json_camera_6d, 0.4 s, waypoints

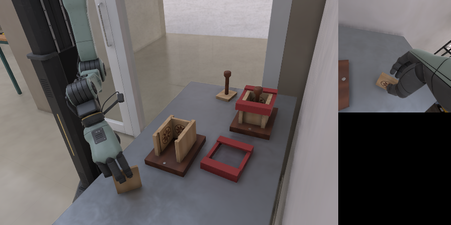R -138 174 750, 25 78 58, 32 50 -81, 30, tips 20 30 149, 31 80 150, 8 80 150, -13 48 80. Base. Camera 635, -9 -83 -54
{"arm": {"position": [-0.138, 0.174, 0.750], "rotation": [0.913, -0.389, 0.126, 0.323, 0.496, -0.806], "gripper": 0.030, "thumb": [0.020, 0.030, 0.149], "index": [0.031, 0.080, 0.150], "middle": [0.008, 0.080, 0.150], "ring": [-0.013, 0.048, 0.080]}, "base": [0.000, 0.000, 0.000]}

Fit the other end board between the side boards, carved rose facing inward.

{"arm": {"position": [-0.137, 0.180, 0.755], "rotation": [0.913, -0.389, 0.122, 0.319, 0.496, -0.808], "gripper": 0.015, "thumb": [0.020, 0.039, 0.149], "index": [0.031, 0.072, 0.150], "middle": [0.008, 0.071, 0.150], "ring": [-0.013, 0.048, 0.079]}, "base": [0.000, 0.000, 0.001]}
